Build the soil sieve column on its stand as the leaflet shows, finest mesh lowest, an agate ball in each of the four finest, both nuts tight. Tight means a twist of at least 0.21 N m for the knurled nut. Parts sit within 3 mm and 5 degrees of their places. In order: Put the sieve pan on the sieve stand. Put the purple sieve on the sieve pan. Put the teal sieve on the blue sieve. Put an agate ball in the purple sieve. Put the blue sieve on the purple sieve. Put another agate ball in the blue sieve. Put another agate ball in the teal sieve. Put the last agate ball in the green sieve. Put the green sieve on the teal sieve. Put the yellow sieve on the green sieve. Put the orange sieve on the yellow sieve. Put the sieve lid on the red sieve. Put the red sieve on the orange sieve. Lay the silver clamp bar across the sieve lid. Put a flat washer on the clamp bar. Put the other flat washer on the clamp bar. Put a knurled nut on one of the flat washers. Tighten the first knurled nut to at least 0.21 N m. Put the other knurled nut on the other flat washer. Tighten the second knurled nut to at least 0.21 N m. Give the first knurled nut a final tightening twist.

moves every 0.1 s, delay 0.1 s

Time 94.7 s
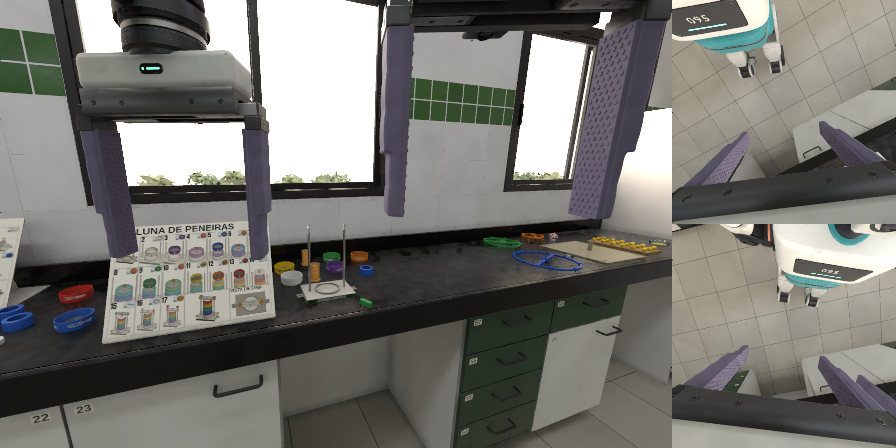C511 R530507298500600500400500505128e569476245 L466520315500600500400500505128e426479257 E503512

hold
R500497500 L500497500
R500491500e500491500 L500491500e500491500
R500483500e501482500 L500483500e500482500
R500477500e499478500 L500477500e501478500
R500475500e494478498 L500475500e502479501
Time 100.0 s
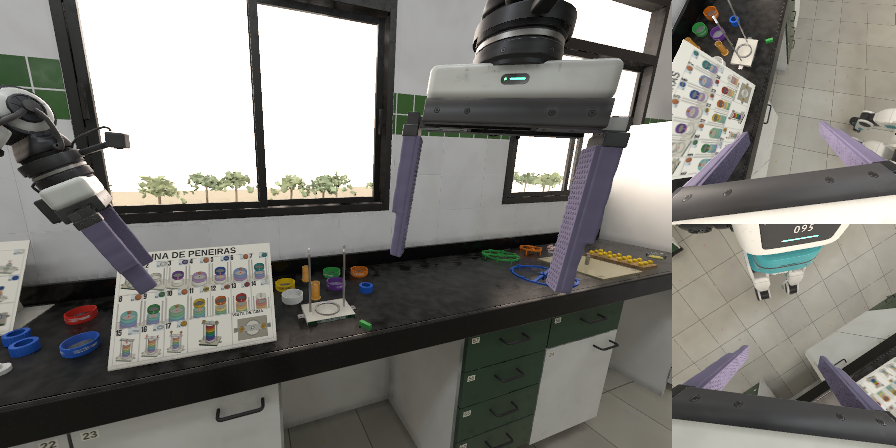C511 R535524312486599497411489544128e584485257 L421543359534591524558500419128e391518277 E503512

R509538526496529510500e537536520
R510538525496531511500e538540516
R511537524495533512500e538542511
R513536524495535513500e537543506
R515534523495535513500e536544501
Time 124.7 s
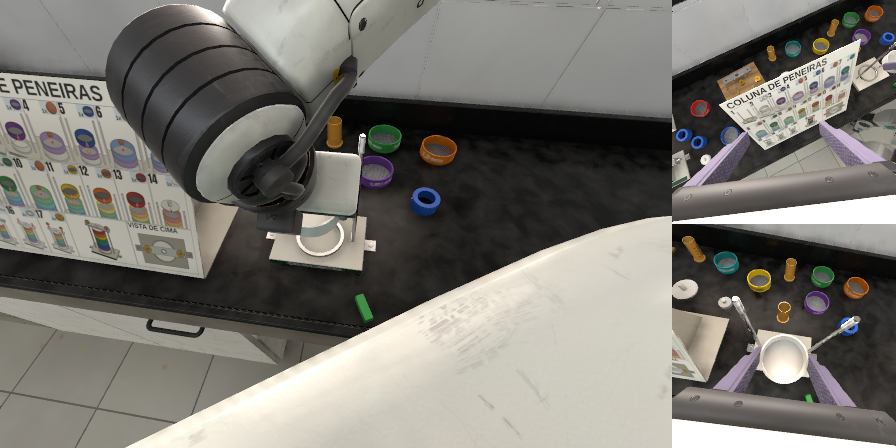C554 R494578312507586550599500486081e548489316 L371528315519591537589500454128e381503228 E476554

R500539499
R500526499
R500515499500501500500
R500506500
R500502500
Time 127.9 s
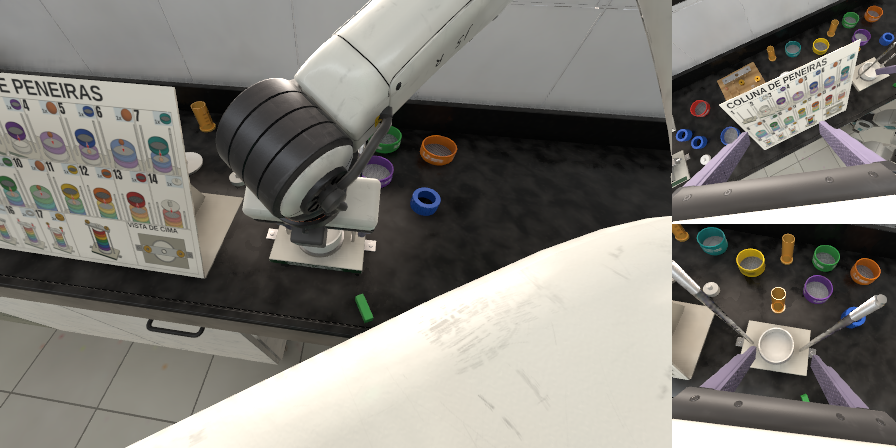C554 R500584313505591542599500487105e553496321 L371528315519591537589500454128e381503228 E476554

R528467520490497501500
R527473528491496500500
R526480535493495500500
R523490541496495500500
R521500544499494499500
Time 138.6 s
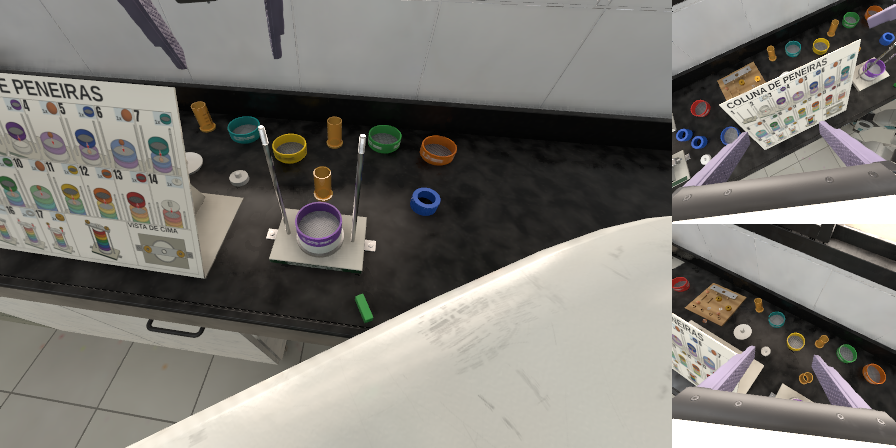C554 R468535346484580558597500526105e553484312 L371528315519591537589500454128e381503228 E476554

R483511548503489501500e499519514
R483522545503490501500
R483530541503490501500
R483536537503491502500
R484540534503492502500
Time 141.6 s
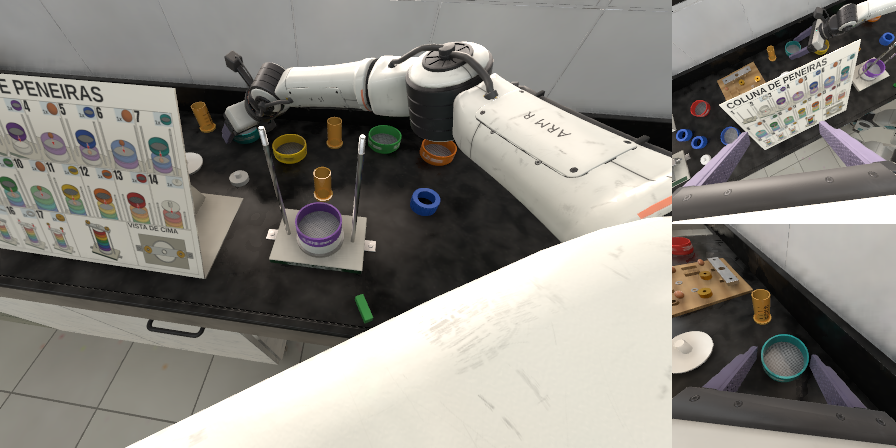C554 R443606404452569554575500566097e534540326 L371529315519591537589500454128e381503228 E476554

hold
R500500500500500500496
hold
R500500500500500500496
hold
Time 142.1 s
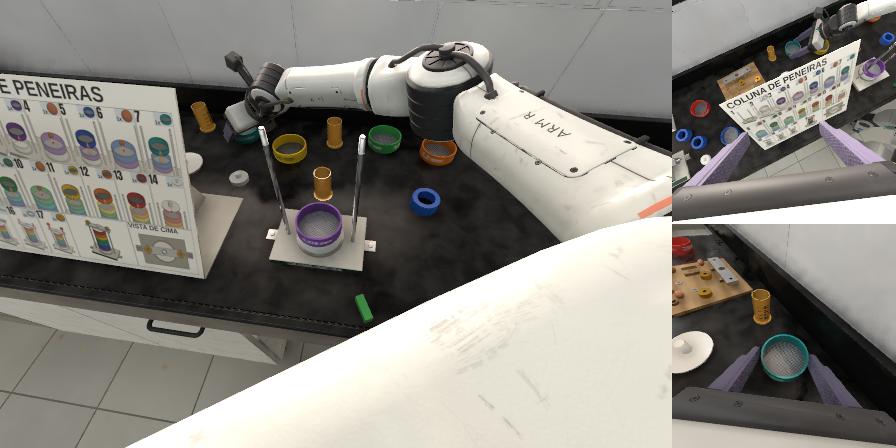C554 R443606404452569554575500566085e534540326 L371529315519591537589500454128e381503228 E476554

R500500500500500500496
hold
R500500500500500500496
hold
R500500500500500500496
R500500500500500500505
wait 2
R500487500
R501472499500499500500
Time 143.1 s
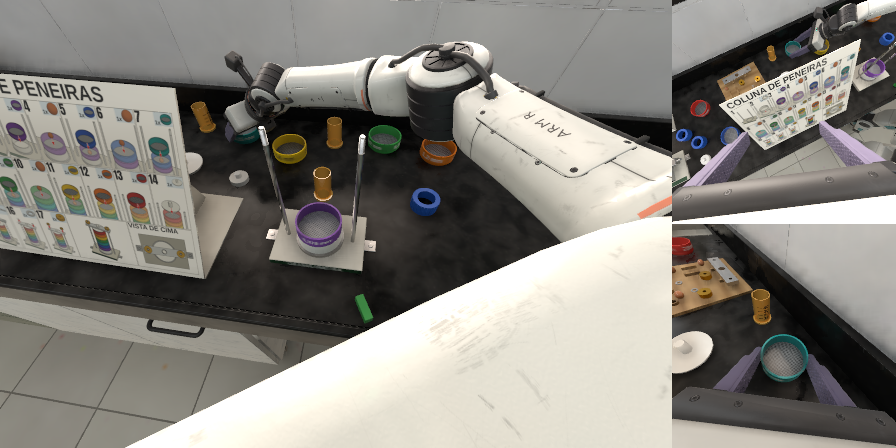C554 R443606404452569554575500566081e534540326 L371529315519591537589500454128e381503228 E476554

R505460493499496500500
R510456486499492500500
R516455478500488500500
R521458472500485500500
R524461468499484500500e549478501
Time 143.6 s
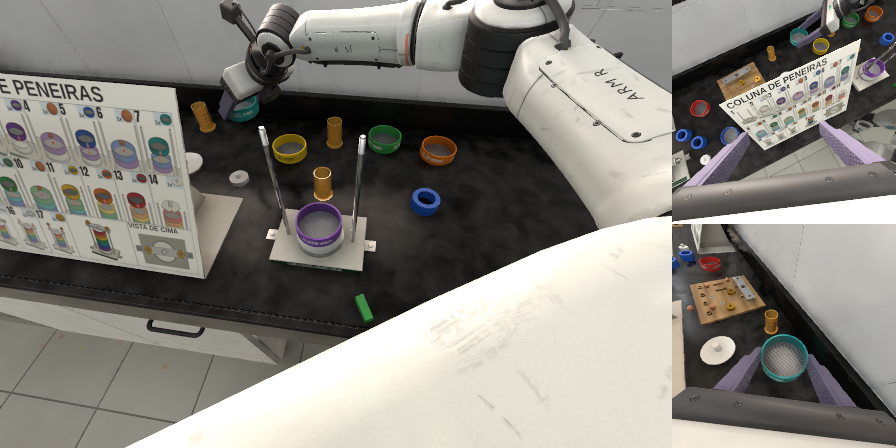C554 R448583397445569548565500576081e548528329 L371529315519591537589500454128e381503228 E476554

R525462467499484500500
R526464466499484499500
R524465467499485500500
R520472473499488500500
R514480481500491500500
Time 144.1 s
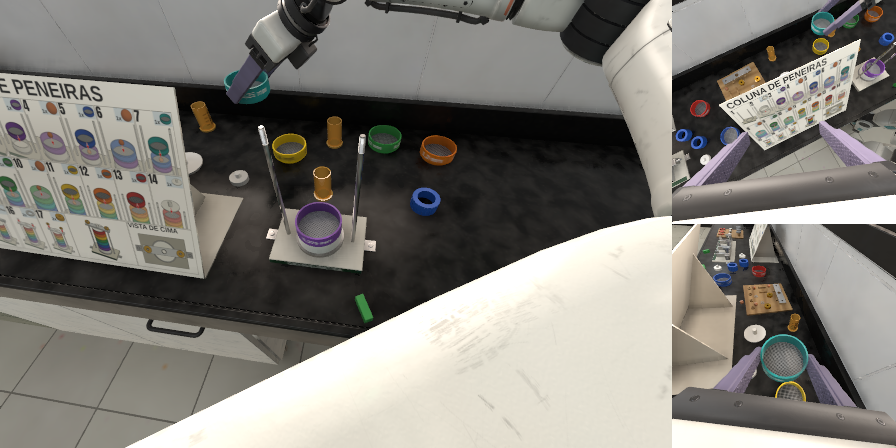C554 R461563380434569531542500591081e572520328 L371528315519591537589500454128e381503228 E476554

R507490490500495500500
R502497497
hold
hold
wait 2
B500500498
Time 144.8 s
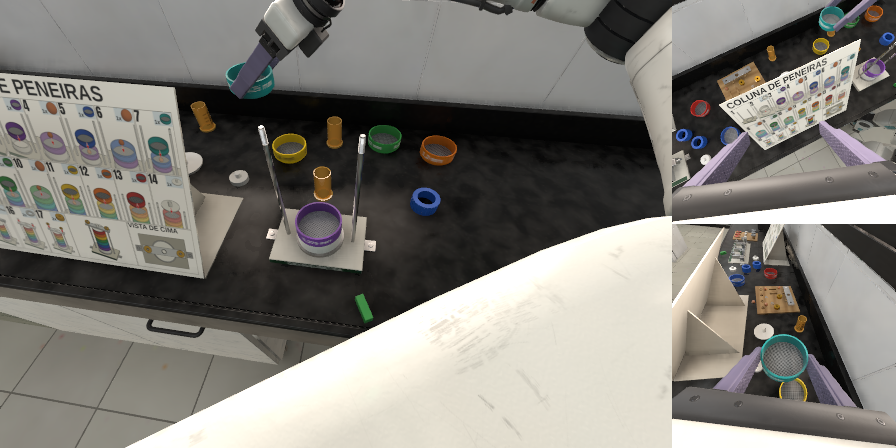C554 R464560376433569526537500593081e577519327 L371528315519591537589500454128e381503228 E476554

B500500495
B500500489
B499500483
B499500477
R501500500 L501500501 B499500472
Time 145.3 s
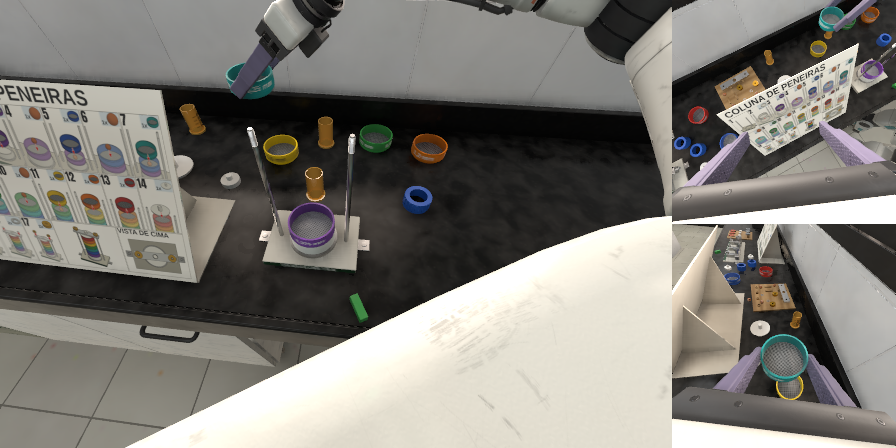C554 R464560376433569527537500593081e577519327 L371528315519591537589500454128e381503228 E476554

R501500500 L501500501 B498500467
B498500461
R501499500 B498500456
B498500451
L500500501 B498500446
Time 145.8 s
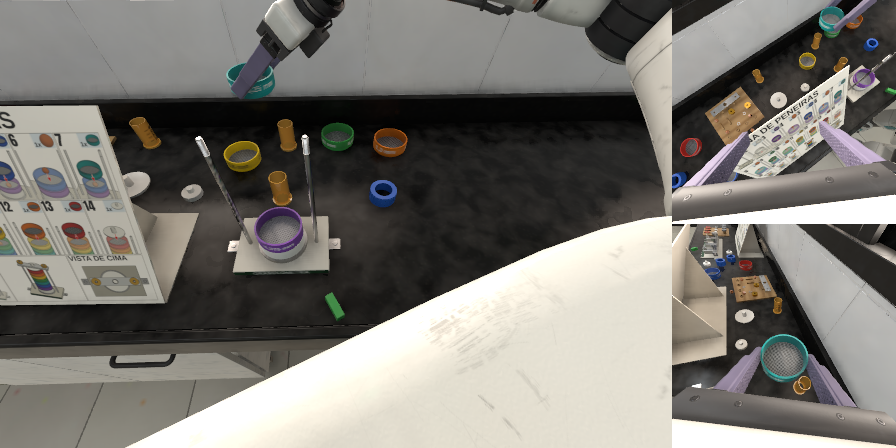C554 R464560376433569527537500593081e577519327 L371528315519591536589500454128e381503228 E476554

R501500500 B498500442
B497500438
L501500500 B497500434
B497500430
B497501427
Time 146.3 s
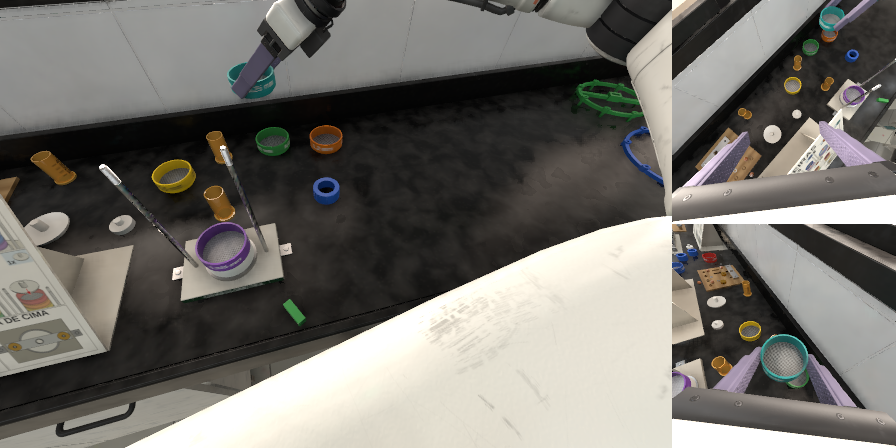C554 R464560376433569527537500593081e574519329 L372528315519591536589500454128e381503225 E476554

B496501425
B496500422
L500499500 B497500420
R501500501 B497500418
B496500416
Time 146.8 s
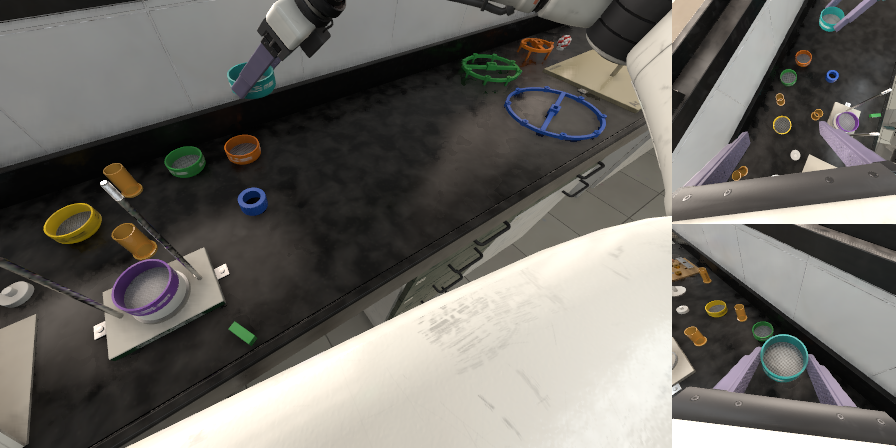C554 R464560376433569527537500593081e574519329 L372528315519591536589500454128e380503225 E476554

B496500415
R501499499 B496501415
B497501415
B497500415
B496500415
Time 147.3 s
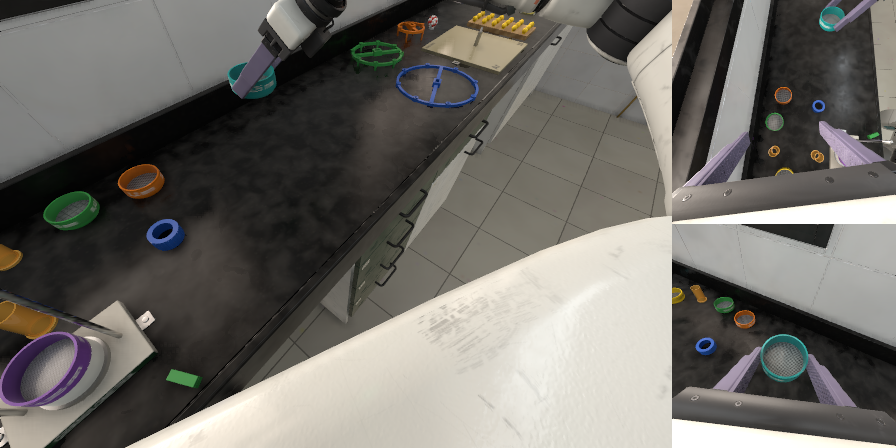C554 R464560376433569527537500593081e574519329 L372528316519591536589500454128e381503225 E476554

B496500416
B496500418
B497500420
B497501422
B497501424
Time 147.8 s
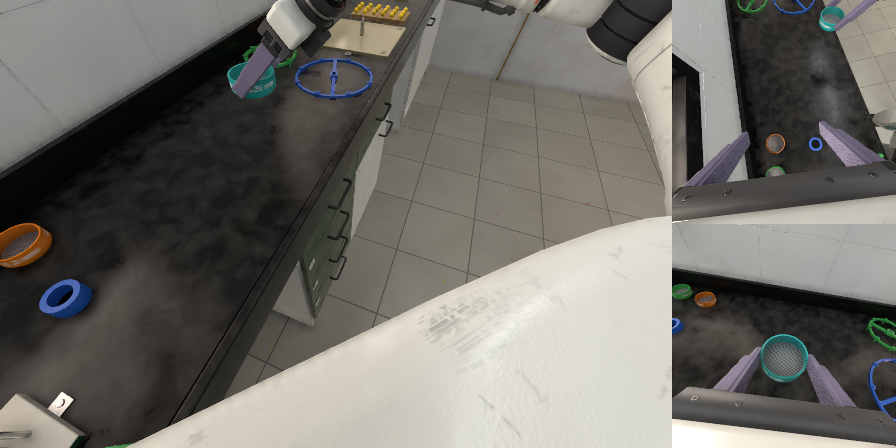C554 R464560376433569527537500593081e574519329 L372528316519591536589500454128e381503225 E476554

B497500426
B497500430
B497500434
B497500438
B497500441
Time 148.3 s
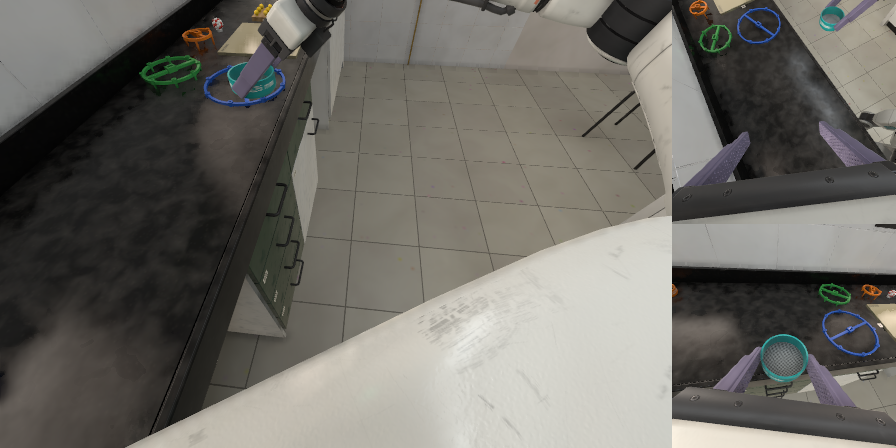C554 R464560376433569526537500593081e575519328 L372528316519591536589500454128e381503226 E476554

R499500500 B498500446
L500500499 B498500451
B498500456
L499500499 B498500460
B499500466
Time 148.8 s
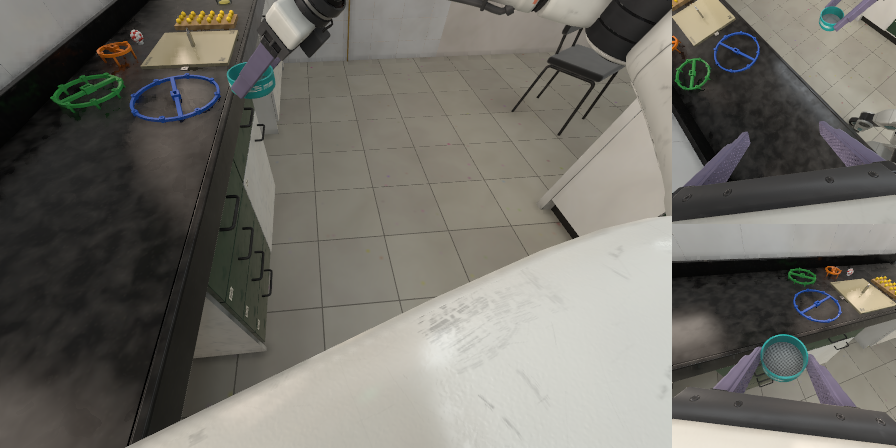C554 R464560376433569526537500593081e576519328 L372528315519591536589500454128e381503227 E476554

R499500500 B499500471
B499500477
L499500499 B499500483
R499499499 B499500488
L499500499
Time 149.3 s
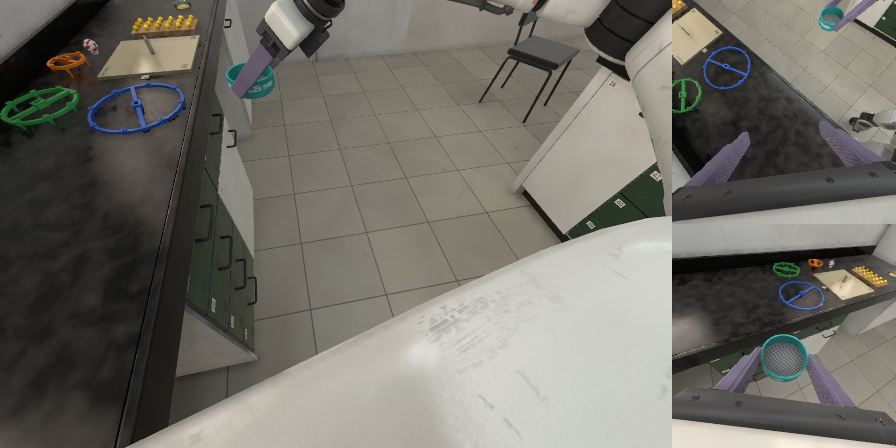C554 R464560376433569526537500593081e577519327 L371528315519591536589500454128e381503228 E476554

B498500498
B492500497
B483500493
B474500490
B466501488
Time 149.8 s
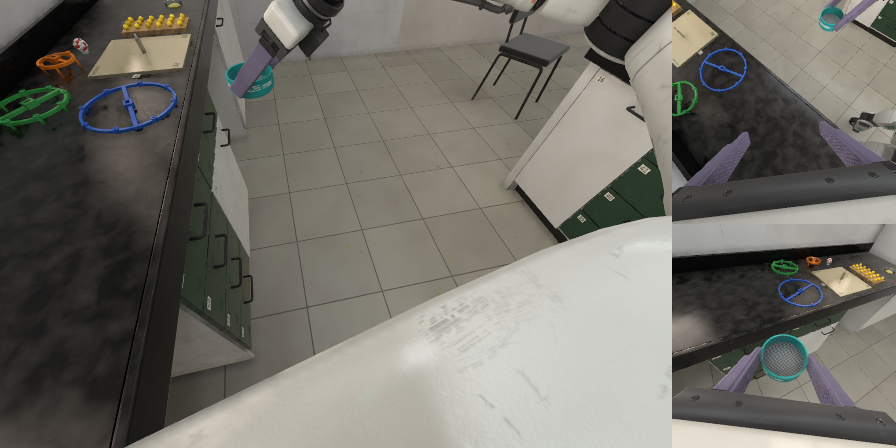C554 R464560376433569526537500593081e576519328 L371529315519591536589500454128e380503229 E476554

B459501485
B452501482
B446501480
R502499500 B441501478
B437501476
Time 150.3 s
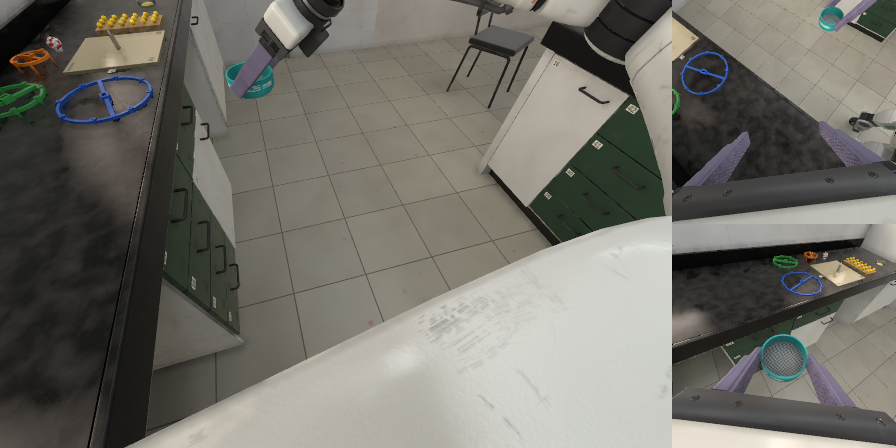C554 R464560376433569526537500593081e575519330 L371528315519591536589500454128e379503230 E476554

L500500500 B434501475
B431502474
R500500499 B430502474
B430502474
R500500500 L500500500 B432502474
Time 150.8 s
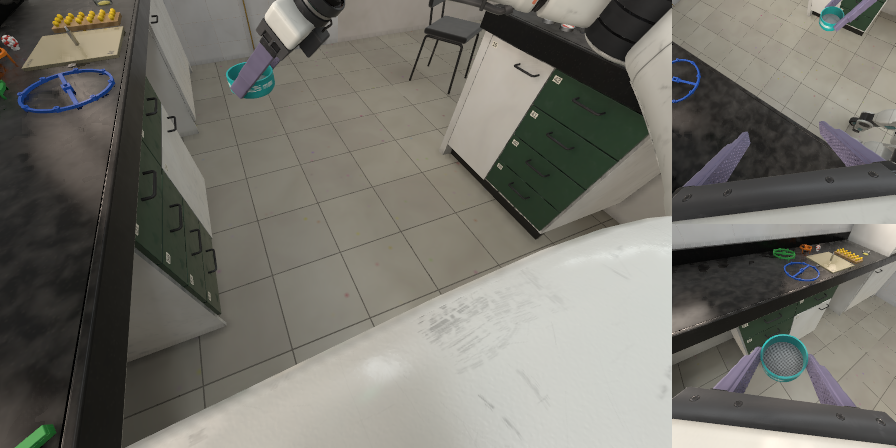C554 R464560376433569527537500593081e577519327 L371528315519591537589500454128e381503228 E476554

B434502475
B436501476
B440501478
B445501480
B452501482
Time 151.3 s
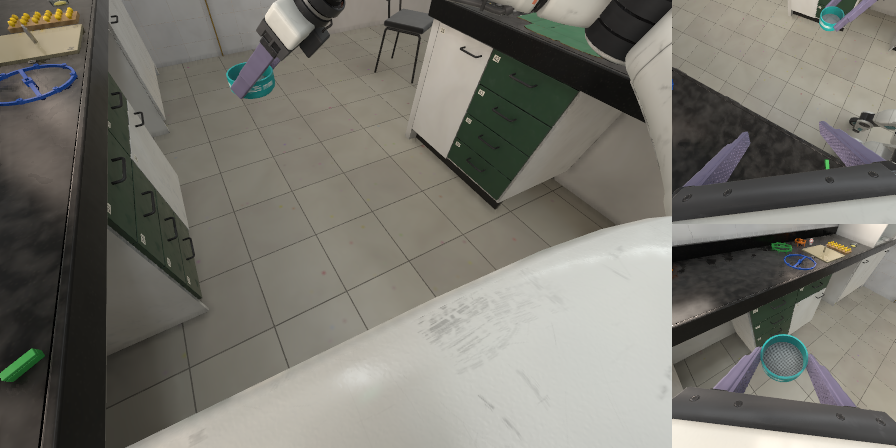C554 R464560376433569527537500593081e575519330 L371528315519591537589500454128e379503230 E476554

R498501500 L498501500 B458500484
B465500487
B473500490
B482500493
B490500496
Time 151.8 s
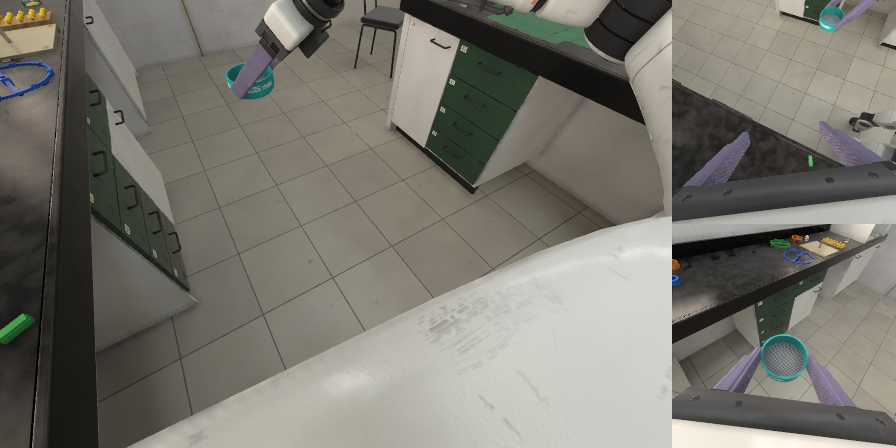C554 R463560376433569527537500593081e576519328 L371528315519591537589500454128e380503229 E476554

B497500500
B500500508
B500500519
B500500530
R499499499 L499500498 B500500540
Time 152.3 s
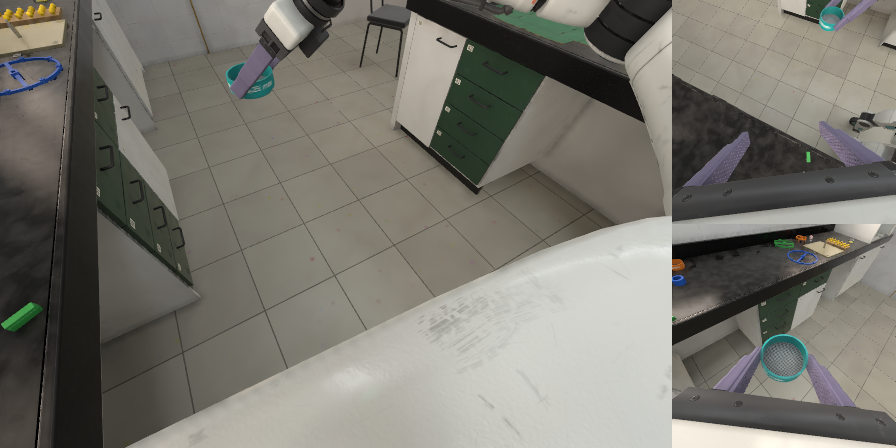C554 R464560376433569526537500593081e578519326 L371528315519591536589500454128e381503229 E476554

L499500499 B499500549
R499500500500499500500 L499500499 B499500557
R499499499 B500500564
B500500570
R499500500 B500500574
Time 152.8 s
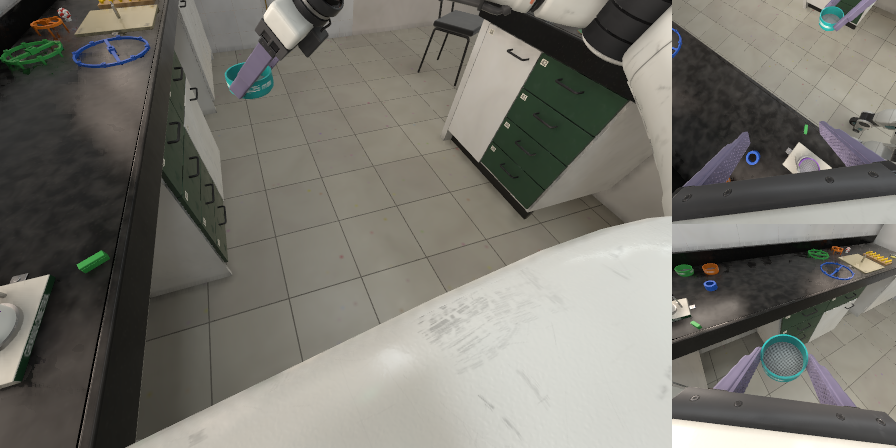C554 R463560376433569526536500593081e579519325 L371528315519591537589500454128e381503231 E476554

L500500499 B500500577
B500500579
B500500579
L500500500 B500500578
R500500500 B500500575
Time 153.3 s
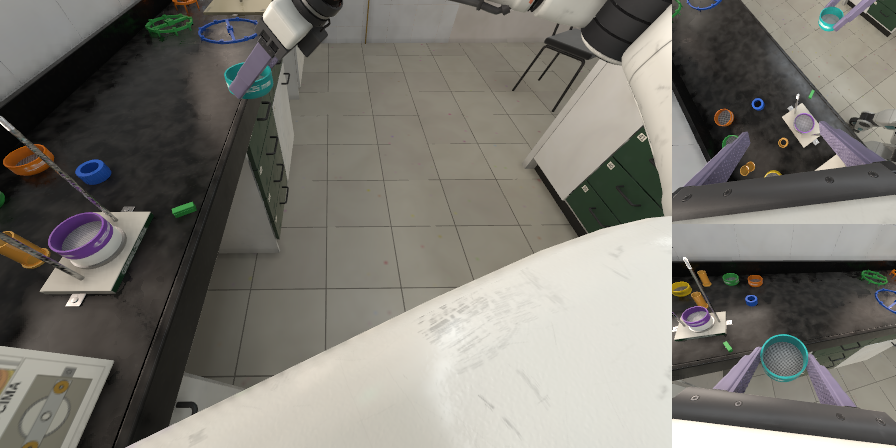C554 R463560376433569526536500593081e580519325 L371528314519591537589500454128e381503231 E476554

B500500570
B500500565
R501500500 B500500558
B500500550
L501500501 B500500541
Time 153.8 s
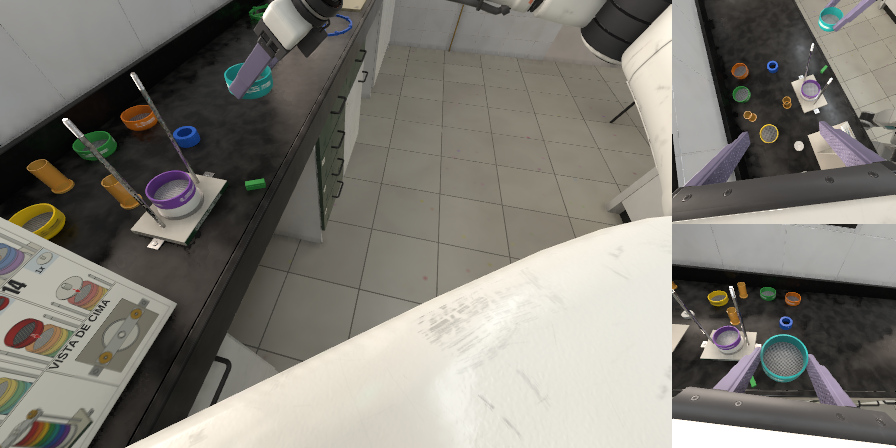C554 R463560376433569526536500593081e579519326 L371528314519591537589500454128e381503230 E476554

B500500532
R502500501 L501500501 B500500522
B500500511
R502500500 L501500501
hold
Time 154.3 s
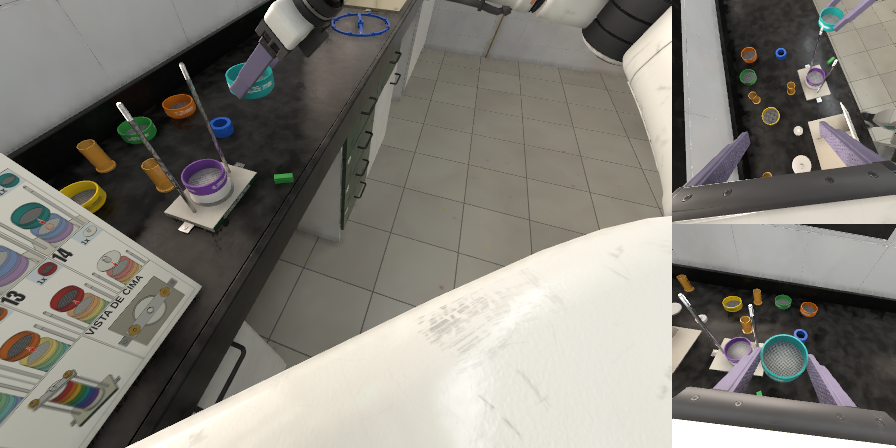C554 R464560376433569526536500593081e577519327 L371528315519591537589500454128e381503228 E476554

hold
hold
hold
E508497
E530491
E562482
